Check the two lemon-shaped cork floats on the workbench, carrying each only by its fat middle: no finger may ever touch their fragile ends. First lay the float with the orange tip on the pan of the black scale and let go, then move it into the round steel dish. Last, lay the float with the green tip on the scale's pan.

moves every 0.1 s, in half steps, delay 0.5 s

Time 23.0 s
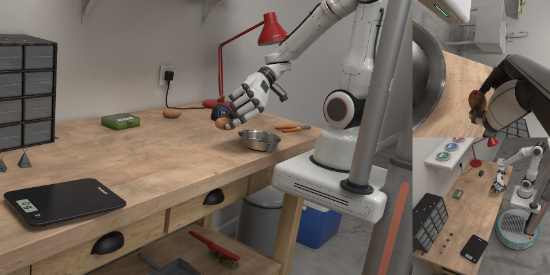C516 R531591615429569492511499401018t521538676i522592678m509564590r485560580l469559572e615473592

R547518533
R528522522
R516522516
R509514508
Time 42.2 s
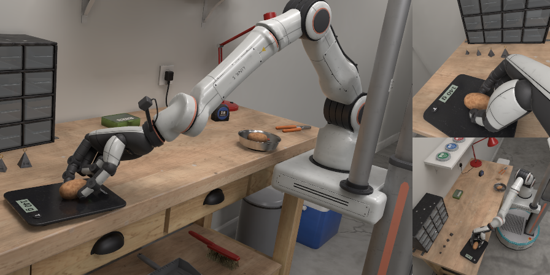C516 R441606487458574448422500562018t522539677i522593678m509564589r486560580l469560573e564501553

R506488504t500494500i500506500m500499504r500499502l500499502
R510476511t500489500i500511500m500499508r500498506l501497507
R514460518t500485500i500515500m500499508r500499505l500498504
R518452523t500485500i500515500m500500509r500498509l501497505
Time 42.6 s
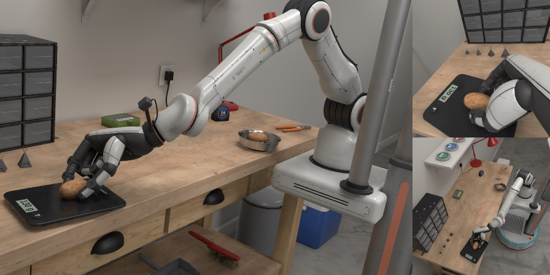C516 R441606487459574448422500562021t522537677i522595678m509564589r486560580l469560573e564501553

R521440527m500499507l501498504
R522432529m500499506r500499506l501498504
R521428527l501500503
R518432523m500500502r500500502
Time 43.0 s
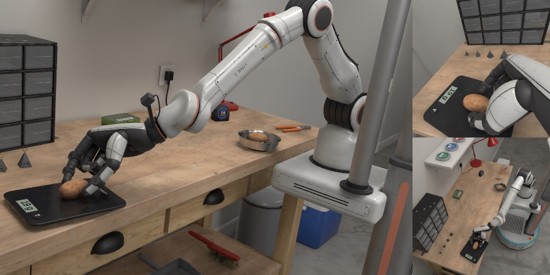C516 R442603488458574448422500563034t522528677i522604678m509563595r486559584l469557577e565499554

R515442520l500501502
R512450517
R511464513
R507474508
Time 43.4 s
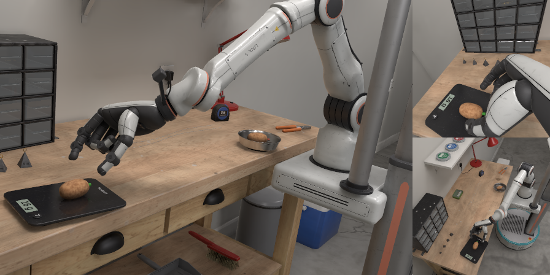C516 R447588494458574447422500563052t521516677i522616678m509562604r486557593l470555583e574489562

R504484505
hold
hold
hold
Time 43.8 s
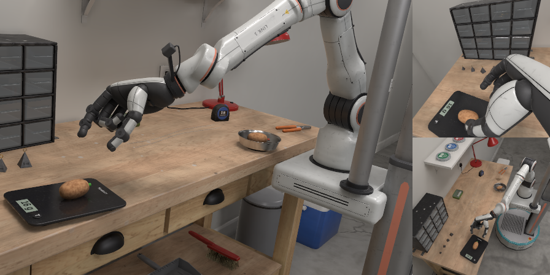C516 R449578497458574448422500563052t521516677i522616678m509562605r486557594l469555584e579485566

hold
hold
hold
hold
